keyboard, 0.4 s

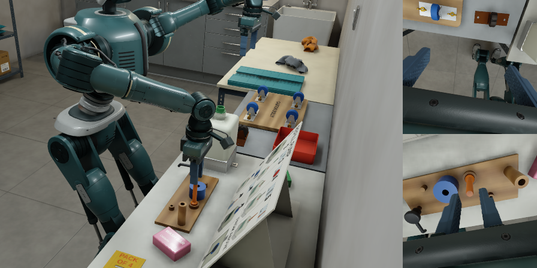R 26 595 897, 1 100 -1, -32 0 -95, 27. L 199 375 1438, 0 100 0, -40 0 -92, 110. Base. Camera 707, 3 46 89, 100 -7 0

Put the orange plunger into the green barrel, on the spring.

R> f25 w1
